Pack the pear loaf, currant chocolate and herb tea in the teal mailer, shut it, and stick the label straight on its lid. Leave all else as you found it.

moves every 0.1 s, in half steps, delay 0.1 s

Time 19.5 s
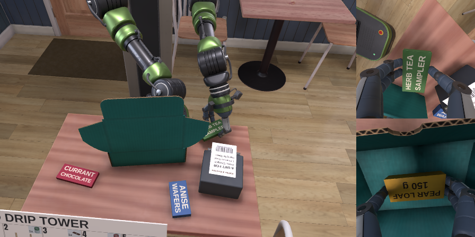C548 R480679383500600500600500508105t500439646i512561647m488561647e450587448 L537671393500600500547501412047t500532645i512468647m488468647e527605495

Rt500499500i500501500m500501500
Rt500498500i500502500m500502500
Rt500497500i500503500m500503500
Rt500496500i500504500m500504500
Rt500494500i500505500m500505500
Ri500504500
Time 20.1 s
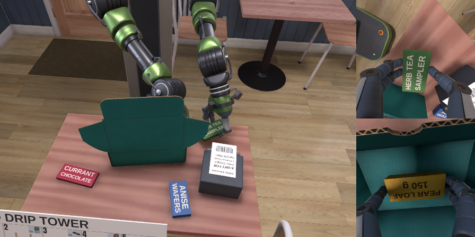C548 R480679383500600500600500508117t500432645i512567646m488567647e450587448 L537671393500600500547501412047t500532645i512468647m488468647e527605495

Rm500502500
Rm500501500
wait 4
R497498503
hold
hold
hold
R499484501
R497466500 L497496503
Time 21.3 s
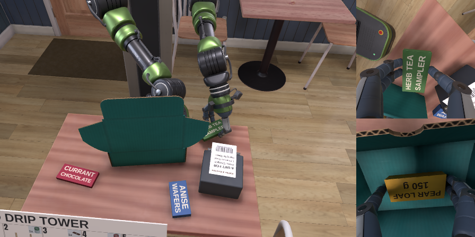C548 R480679384500600500600500508122t500430645i512569646m488569646e450587448 L537671393500600500547501412047t500532645i512468647m488468647e527605495

R493438499499496499500 L493490502500496500500
R484420499499490499500t500505500i500495500m500495500 L486480501499490501500
R470416497497480497500t500513500i500488500m500488500 L476464497499478501500
R457424497494468497500i500488500m500488500 L464448495499466501500
R446434495491460495500t500512500i500488500m500488500 L457436494499458501500
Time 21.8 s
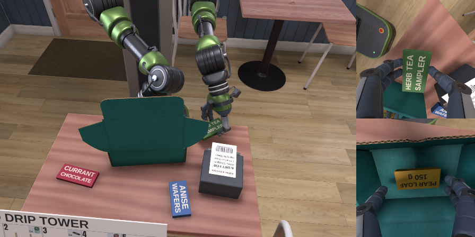C548 R477665383501600499599499515106t500438646i512561647m488561647e442594456 L534667393499600500553501415047t500532645i512468647m488468647e526605494

R440442492491456495500t500512500i500488500m500488500 L452432494499454501500
R433450491491456495500t500512500i500488500m500488500 L444438493500454500500
R426460487491456495500t500503500i500498500m500498500 L436448491500454500500
R409478485491456495500t500507500i500495500m500495500 L423464487500454500500
R391494481490458494500t500501500i500499500m500499500 L411480485501454501500
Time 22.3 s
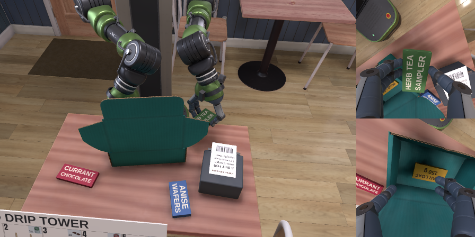C548 R464654380507600494589497545079t500452645i512548647m488548647e431601467 L523655391499600499578500438047t500532645i512468647m488468647e524604487

R377510479491460492500t500506500i500495500m500495500 L401490484503452500500
R370516475493460493500t500501500i500498500m500498500 L399498485503452500500
R370520475493460493500t500505500i500497500m500497500 L397506489501452499500
R376522470491460495500t500499500i500499500m500499500 L402516493501454499500
R402528463493460496500i500501500 L405526498501454499500
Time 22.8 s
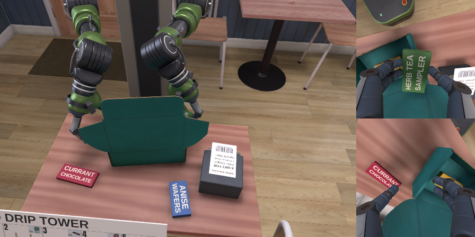C548 R438657375514599492571495570069t500457646i512544647m488544647e420604476 L503654388499600499595500468047t500532645i512468647m488468647e516601474

R431530452494458500500i500501500 L408536504501454501500
R463536440496456504500 L412544505501456501500
R485538433496454507500t500499500 L418550505501458501500
R497540431496456507500 L436554499501466501500
R502538435497458506500 L456558498500476500500
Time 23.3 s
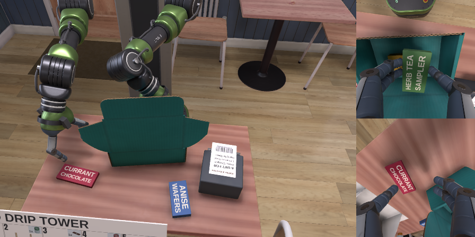C548 R426664363516599494545498589071t500455646i512544647m488544647e418602467 L483663388500600500600500500047t500532645i512468647m488468647e505594463

R503528446497466506500 L477554496
R504518463499476504500 L491548498
R502508480 L500532497
R500502494499494501500 L503520500
L503508500
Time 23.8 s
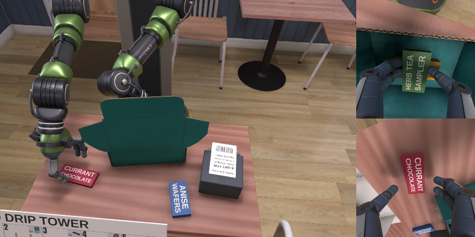C548 R426670354513599497527499596072t500455646i512544647m488544647e419599458 L479674387500600500600500508047t500532645i512468647m488468647e502591457

Lt500492499i500507499m500507499
Lt500497500i500502500m500502500
R501498501 Lt500501500i500499500m500499500
Lt500502500i500498500m500498500
Lt500503500i500497500m500497500
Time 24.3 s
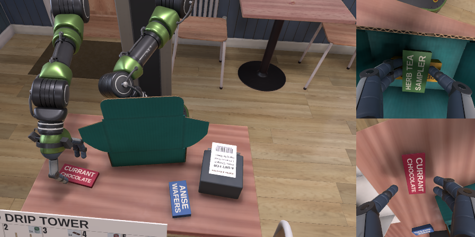C548 R426670354513599496526500597072t500455646i512544647m488544647e419599458 L479674387500600500600500508052t500535645i512466647m488466647e502591457

Lt500504500i500496500m500496500
Lt500506500i500494500m500494500
hold
Lt500503500
hold
hold
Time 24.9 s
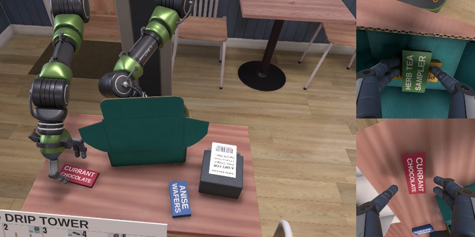C548 R426670354513599496526500597072t500455646i512544647m488544647e419599458 L479674387500600500600500508063t500541645i512460647m488460647e502591457

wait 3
R503500503
R506500503
hold
R503498503
hold
hold
R501508501 L506468503500496503500
R501518501t500504500i500496500m500496500 L509440502499492507500t500496500i500504500m500504500
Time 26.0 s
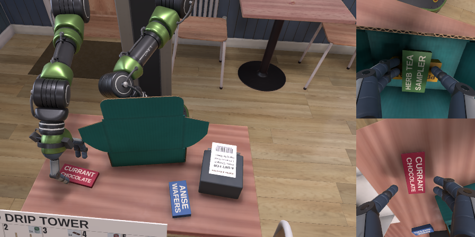C548 R427670354513599496526500597072t500455646i512544647m488544647e419599458 L479674387500600500600500508063t500541645i512460647m488460647e502591457

R501534501t500503500i500497500m500498500 L519424503498484514500t500488500i500512500m500512500
R501544501t500503500i500497500m500497500 L526428504495478520500t500488500i500512500m500512500
R503546503t500503500i500497500m500497500 L534444504494472527500t500492500i500507500m500507500
R503538503t500508499i500494499m500494499 L537458504492468530500t500496499i500503499m500503499
R501526501t500501500i500499500m500499500 L539470505493464532500t500497500i500504500m500504500
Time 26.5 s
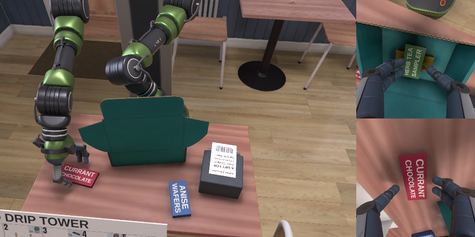C548 R427677354513599497526500597065t500458646i512541647m488541647e419598456 L483661387490599497598511519042t500530645i512471647m488471647e508595463

R500516503t500503500i500497500m500497500 L539474505492464533500i500503499m500503499
Rt500505500i500495500m500495500 L537476504492464533500t500494499i500505499m500505499
R500502503t500505500i500495500m500495500 L537476504492464533500t500499500i500501500m500501500
Rt500505500m500495500 L537476504493464532500t500495499i500504500m500504500
Rt500505500i500495500m500495500 L537478504495464533500t500502501i500500501m500500501
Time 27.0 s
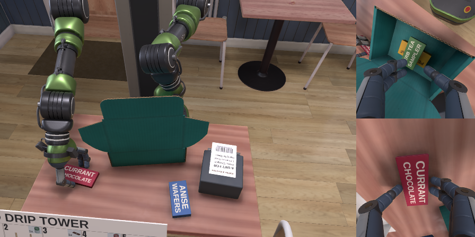C548 R427681354513599497526500597053t500465645i512537646m488535646e419597454 L490656387468594486584535542032t500525645i512475646m488475646e517600471

Rt500499500m500500501 L537478504495464533500
Rt500499500 L538476502493464534500
L543472500495462533500t500501500
Ri500495500m500500499 L545470497495462533500
Rt500501500i500500501m500498499 L549466493498462533500
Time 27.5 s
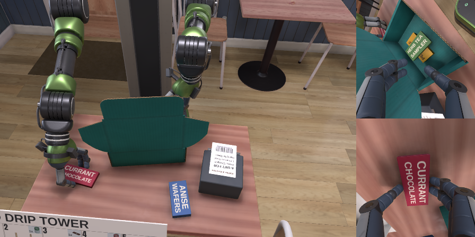C548 R427681354513599497526500597052t500466645i512536646m488534647e419597454 L498651387452583471559555559033t500526646i512475647m488476647e524602478

Rt500505499i500497500m500495499 L552464493500464533500
R499494501t500509498i500494500m500492499 L553462491500464533500
R500484503t500511498i500491499m500490499 L555462490500464533500
R500464503m500490498 L555462490500464533500
R500448503t500511498i500492499m500489498 L553462491500464533500
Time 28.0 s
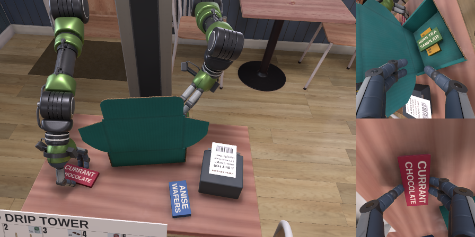C548 R427680354513599497526500597048t500468645i512534646m488533647e419597455 L508643385444570456527565571033t500526645i512475647m488476647e528603482

R500448503 L552462493502464531500
R499458501 L546466493502468528500
R500476503 L532476494501478520500
R499488501
hold
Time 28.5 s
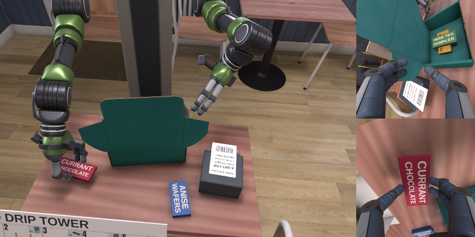C548 R427671354513599496526500597047t500469645i512534646m488533647e419598458 L519635382442558443493567574033t500526645i512475647m488476647e531603484

hold
hold
hold
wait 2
L497500503
hold
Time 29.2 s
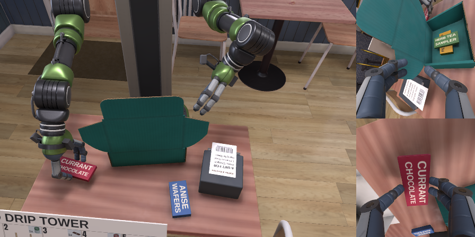C548 R427671354513599496526500597047t500469645i512534646m488533647e419599458 L519635382442558442492567574033t500526645i512475647m488476647e531603484

hold
hold
R501492514501506499500 L503498503500496503500
R500484533501512499500 L507498501502492507500
R502470564503524497500 L514498502507486517500
R502456588504534498500 L521498503508480524500
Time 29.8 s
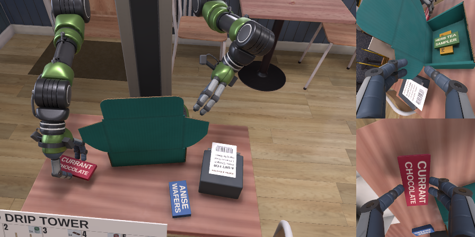C548 R427670355514599497529499596047t500469645i512534646m488533647e419599459 L519635382443557441490566574033t500526645i512475647m488476647e531604485

R505448609505542497500 L526498504510476531500
R508444614505546497500 L529498504512474532500
R522444605505548497500 L528500498515474535500
R539446588507548498500 L526500491516476533500
R566452564507548501500 L526502483519476533500
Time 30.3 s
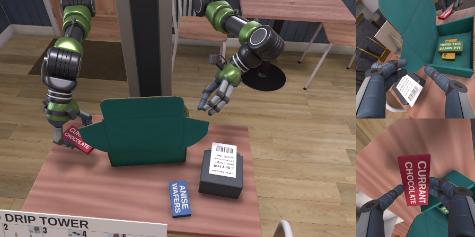C548 R430659378515599495558496582047t500469645i512534646m488533647e418605482 L525635382442549436462554576033t500526645i512475647m488476647e533603484

R589456545509548502500 L526504477520478534500
R604460531507548504500 L523506475522478533500
R609462525507548504500 L520506475522480533500
R609474519504548504500 L515508474523482534500
R607490512502548504500 L511510472523482534500
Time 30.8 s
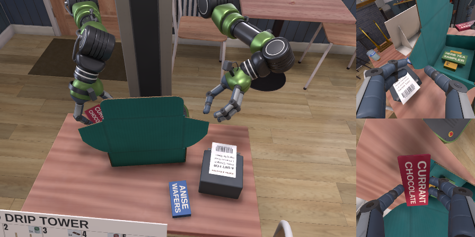C548 R446651386511599495580494559047t500469645i512534646m488533647e422604479 L530636377441546434442533574033t500526645i512475647m488476647e536602480

R606514501499548504500 L508512473525484533500
R604534488496548504500 L506512473524486530500
R602550481493546505500 L504510477518488524500
R595556478492542503500 L502508486514492518500
R575562482493534502500
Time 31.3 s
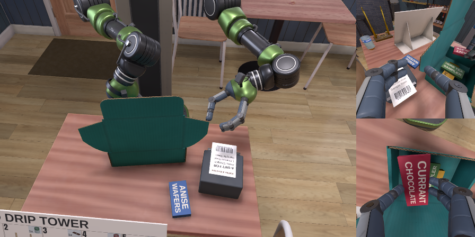C548 R469655385505599490596498528047t500469645i512534646m488533647e434600467 L532639371438543434429505570033t500526645i512475647m488476647e541599472

R553564486496524502500 L499500499
R528560490497514500500
R511550491
R503534494
R498522496
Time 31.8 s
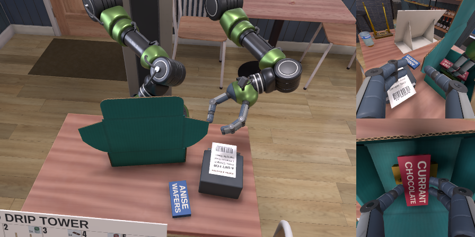C548 R480668382501599486599500511047t500469645i512534646m488533647e444594458 L532639370437542435428500569033t500526645i512475647m488476647e542599470

hold
Rt500507499i500494499m500492499
Rt500502500i500498500m500497500
Rt500499500i500501500m500501500
Rt500498500i500502500m500502500
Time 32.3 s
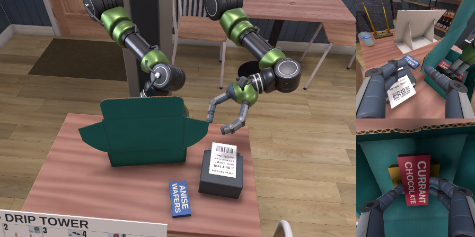C548 R480671381502599486599500511048t500468645i512534646m488533647e445593457 L532639370437542435428500569033t500526645i512475647m488476647e542599470

Rt500497500i500504500m500504500
Rt500496500i500505500m500504500
Rt500493500i500505500m500505500
Ri500503500m500504500
hold
hold
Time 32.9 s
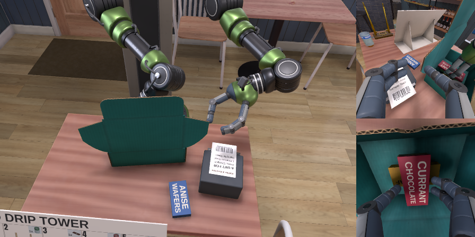C548 R480671381502599486599500511062t500460645i512540646m488539647e445593457 L532639370437542435428500569033t500526645i512475647m488476647e542599470

hold
L497498503
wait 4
R496498502
L496496502
hold
hold
hold
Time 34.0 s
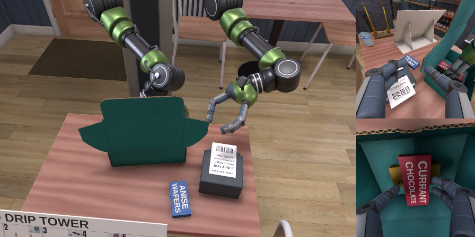C548 R480671381502599486599500511064t500459645i512540646m488540647e444594457 L532639370437542435428500569033t500526645i512475647m488476647e542599471

R497484503
R496466502
R490446502501506496500
R482436500501512490500t500504500i500496500m500496500
R469444499503522481500t500512500i500488500m500488500
R457458500504528474500t500512500i500488500m500488500
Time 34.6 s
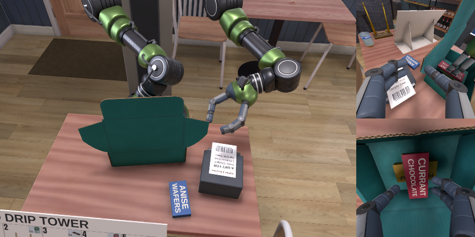C548 R478662381504599487600496507060t500461645i512538647m488538647e441596459 L532639370437542435428500569033t500526645i512475647m488476647e542599471

R452470497505534470500t500508500i500493500m500493500
R448478499505536467500t500504499i500497499m500497499
R449480497505536467500t500503500i500497500m500496500
R449482500505536467500t500502500i500498500m500497500
R450480499505536467500t500506499i500495499m500495499
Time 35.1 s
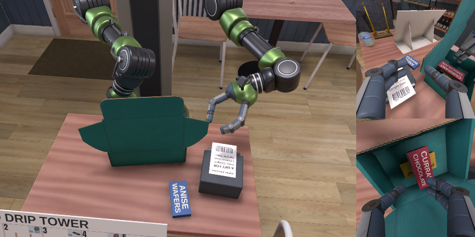C548 R469656380523596487595474482038t500472645i512528646m488527647e432599462 L532639370437542435428500569033t500526645i512475647m488476647e542599471

R448480499505536467500t500501500i500499500m500499500
R448480499505536467500t500504499i500497499m500496499
R448482499505536467500t500499501i500500501m500500501
R449482500505536467500t500502500i500498500m500498500
R450484499505536467500t500498501i500500501m500501501
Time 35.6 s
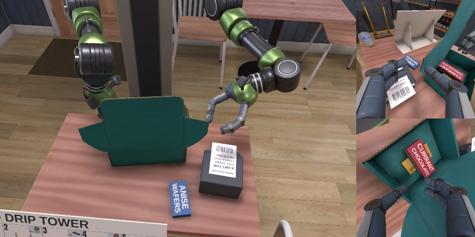C548 R460652380540590482580456460031t500476645i512525646m488524646e425601465 L532639370437542435428500569033t500526645i512475647m488476647e542599471

R449484497505536467500m500501500
R450488496505536467500
R450488496508536467500
R453490496508536467500
R453490496508536467500
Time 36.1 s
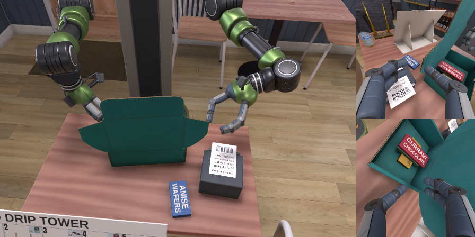C548 R449649378556578472551441437034t500474645i512525647m488525647e418602469 L532639370437542435428500569033t500526645i512475647m488476647e542599471

R453490496508536467500
R452490494508536467500
R452490494508536467500
R453492496508536467500
R453492496508536467500
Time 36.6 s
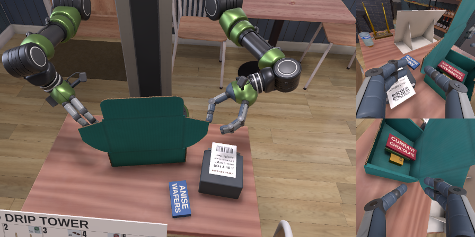C548 R439647376565565460517437424034t500474646i512525647m488525647e414603472 L532639370437542435428500569033t500526645i512475647m488476647e542599471

R457490494508536467500
R461490492511534467500
R472488486515530468500
R482488481521528468500
R492486476525526469500
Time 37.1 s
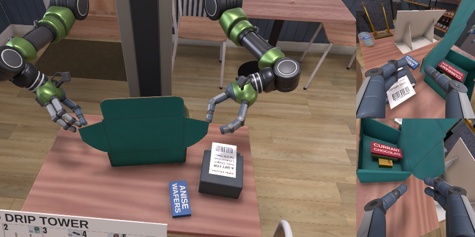C548 R431645375567554449486442420034t500474646i512525647m488525647e412603473 L532639370437542435428500569033t500526645i512475647m488476647e542599471

R496486475528524469500
R498484472529522467500
R500486473529522467500
R500486473529522467500
R499486475529522467500
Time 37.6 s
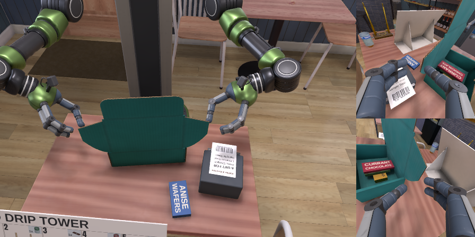C548 R430642369570548447460466415034t500474646i512525647m488525647e409601466 L532639370437542435428500569033t500526645i512475647m488476647e542599471

R499486475528522469500
R499486475527522470500
R500488479523518475500
R499492486517512481500
R500494494
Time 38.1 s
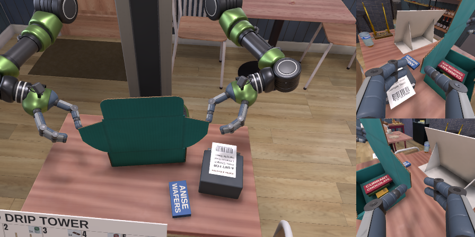C548 R430639362572543445441496419034t500474646i512525647m488525647e406599459 L532639370437542435428500569033t500526645i512475647m488476647e542599471

hold
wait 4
R501500501
R501500501500502500500
hold
hold
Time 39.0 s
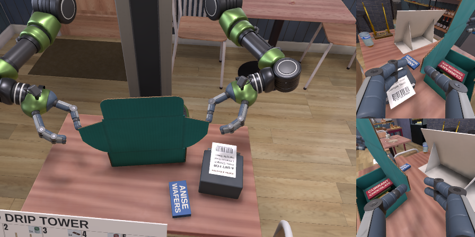C548 R430639362572542445440500420034t500474646i512525647m488525647e406598459 L532639370437542435428500569033t500526645i512475647m488476647e542599471

hold
R509498502500496500500t500502500i500498500m500499500 L492500500500504500500t500498500i500502500m500502500
R519498503500492500500t500507498i500494499m500495499 L482500500500506500500t500493498i500506498m500506498
R534498504500488500500t500505500i500495500m500495500 L466498496500510500500t500495500i500505500m500505500
R544498505500488500500t500504500i500495500m500495500 L454498497500510500500t500496500i500505500m500505500
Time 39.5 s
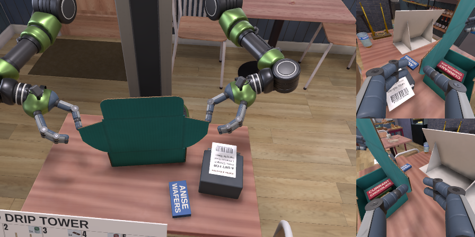C548 R433639362574542447442500419025t500479645i512521646m488522646e406598458 L529639370436542436430500571025t500521644i512480646m488480646e541599470

R544498505t500503501i500496500m500496500 L454498497500508500500t500497501i500503501m500503501
R536498505t500503499i500497499 L462498501t500497499i500502499m500502499
R523498504t500510497i500492498m500492498 L477498501t500490497i500508498m500508498
Rt500502500i500498500m500499500 Lt500498499i500502499m500502499
Rt500506498i500495499m500495499 Lt500493498i500506499m500506499
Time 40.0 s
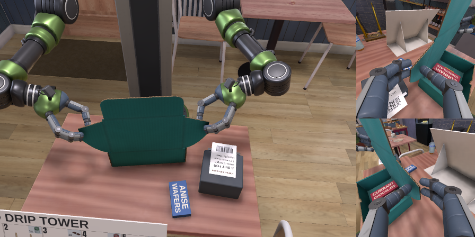C548 R440639362576542450445500417012t500486644i512515645m488516646e408598458 L522639369433542439432500573012t500515643i512485645m488485645e539599469

Rt500498501i500501501m500500501 Lt500502502i500499501m500499501
Rt500505499i500496499m500495499 Lt500496499i500503499m500504499
Rt500500502i500498501m500497501 Lt500490496i500508497m500508497
R500498503t500501502i500497501m500497501 Lt500484493i500512495m500513495
Rt500496501i500497501m500502500 Lt500487494
Ri500496501m500502500 Lt500490496i500507498m500513495
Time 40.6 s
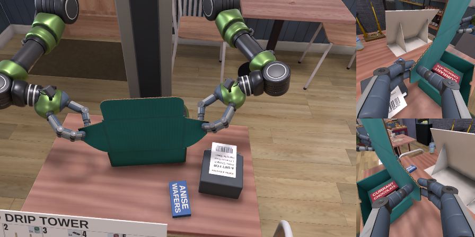C548 R440639362576542450445500417008t500487645i512511646m488513647e408598458 L522639369433542439432500574001t500508642i512493643m488488645e539599469

Ri500495500 Lt500490496
Ri500495500 Li500507498
Rt500506498i500496498m500495498 Lt500489495m500512495
Rt500513495i500492495m500490496 Li500507497m500513495
Rt500518492i500487493m500485494
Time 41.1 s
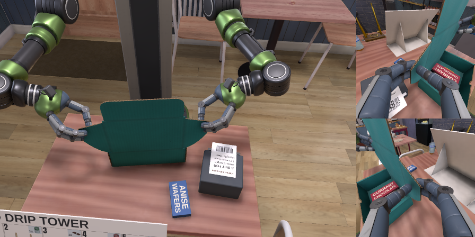C548 R440639362576542450445500417006t500487644i512506646m488513646e408598458 L522639369433542439432500574000t500509642i512494644m488489645e539599469

Rt500512495i500491495m500490496
Ri500491496 L500498503
R500498508500506500500i500490496m500491497 L498498509500496500500
R501498517500512500500t500511495i500490495m500490496 L495498517500488500500
R505498531500524500500t500512495i500489495m500489496 L490500529500476500500
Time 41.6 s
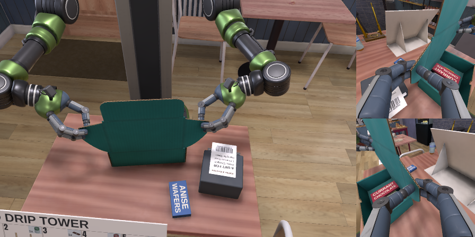C548 R440639362575542450444500417000t500491643i512505645m488510645e408599458 L522639369433542439432500573000t500509642i512494644m488490645e539599469

R509498541500534500500t500513494i500488494 L484500539500464500500
R515498543499544499500m500488495 L478498539500456500500
R519498541499548499500 L474498538499452501500
R525498538499550499500 L471498533499450501500t500490496i500508497
R530498535500548500500 L464498532499452501500
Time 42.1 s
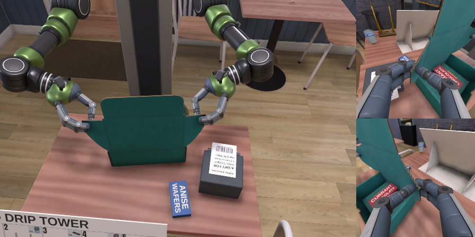C548 R442639369561543433426500433000t500492643i512505645m488510645e413604478 L520639375451543424416500555000t500507642i512494644m488490645e531604488

R543498536500546500500 L452498530500454500500
R555498538499542499500 L441500530499458501500t500490496i500510496m500512495
R559504539494534497500 L434504529495466503500
R558512541488524495500i500485493m500493497 L437512529488476505500
R542526546478514491500 L453526538476486506500t500488494i500512495m500508497
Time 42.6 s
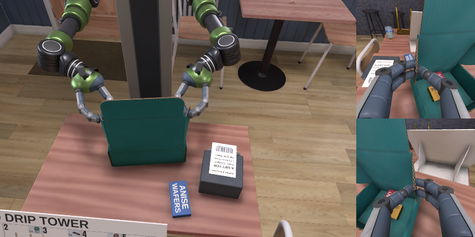C548 R451639377535541416408500462000t500491643i512506646m488506644e416604504 L509639381479541411403500523000t500509643i512493644m488494644e525604512

R526542552468506488500m500496499 L467542549468494506500
R509556559462502485500i500485494 L483558558462498506500t500486493i500514494m500505498
R499566558461500487500 L491566559461500508500
R494574551464498489500 L496574553462502506500
R491574540468498490500t500514493i500482492 L500574543466502505500
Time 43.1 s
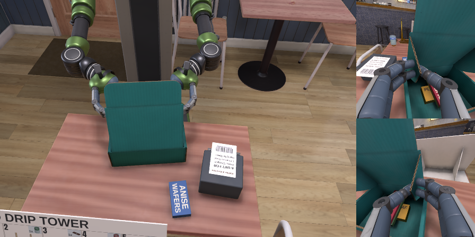C548 R454648387532517407406501467000t500490644i512508646m488506644e416603511 L505647391483517403402499518000t500509644i512491644m488493645e525603520

R493566529474498493500 L502566531473502503500
R494552519481498494500 L501554523480500504500
R498534511487498496500 L499534513
Rt500511495i500489496m500496498 L499518507494502500500
R502506504t500504498i500496499m500499499
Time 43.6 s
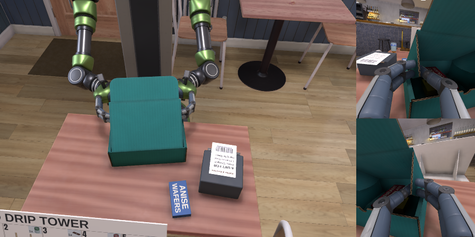C548 R452659392533500406406500467000t500490644i512506645m488506645e416604506 L505658396483500402402499517000t500509644i512493643m488493645e525604515

R502502504501500501500t500499500i500501500m500501500
R502500507t500498500i500502500m500502500
R500500508t500497500i500503500m500503500
R498498520t500496500i500504500m500504500
R496496534t500498500
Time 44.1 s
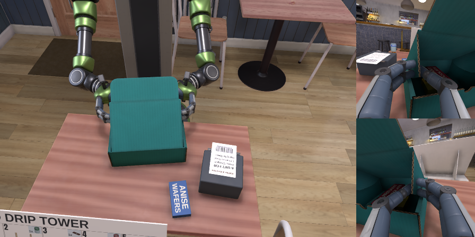C548 R452659393533500406406500467006t500488644i512510646m488510645e416604507 L505658397482499402402500518000t500509644i512493643m488493645e525604515

R496490555500498506500t500499500
R500480567502496513500t500501500i500499499m500499499
R507470565503494524500i500497499m500498499
R514462550505492534500i500500499m500500501
R521456537507490541500t500498501i500502501m500502501 L496502502
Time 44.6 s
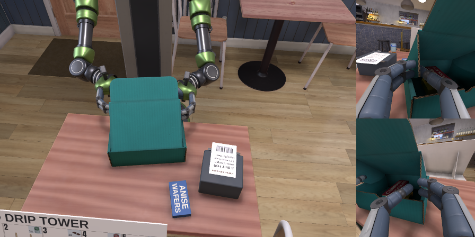C548 R453656404535505407407492464008t500487644i512511645m488512645e416600522 L505658397482499402402500518000t500509644i512493643m488493645e525604515

R524454530507488544500i500504501m500503501
R526454528508488545500t500497501i500503502m500503501
R526454528507488546500i500502501
R527452527505490545500
R527452524505490545500
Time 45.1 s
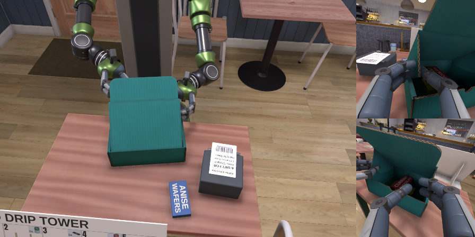C548 R458648411539520410416468456014t500484645i512515646m488515646e412596531 L505658397482499402402500518000t500509644i512493643m488493645e525604515

R528452522505490545500
R528452522508488545500
R528452520508488545500
R529452518508490545500
R528452517507490546500
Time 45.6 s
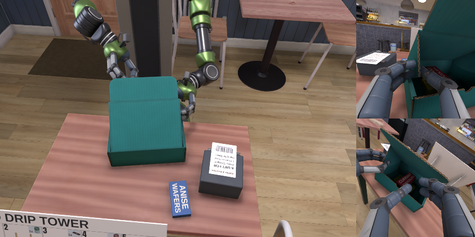C548 R465637416536539415437444447014t500484645i512515646m488515646e398595532 L505658397482499402402500518000t500509644i512493643m488493645e525604515

R529454515507490546500
R528458511507490546500
R530464503508490545500
R531472493508490545500
R532478485508490545500
